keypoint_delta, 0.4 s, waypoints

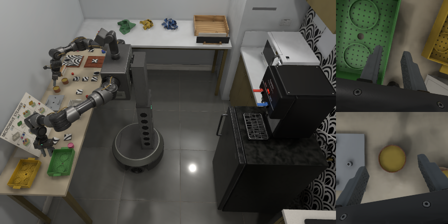R -1027 1415 1586, -36 93 -9, -25 0 97, 76. L -831 1406 827, 1 95 -31, -100 0 -6, 30. Base. Camera 1522, 0 76 65, 100 0 0

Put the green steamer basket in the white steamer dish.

R500500501 L501567489501499500501499500 B500500500
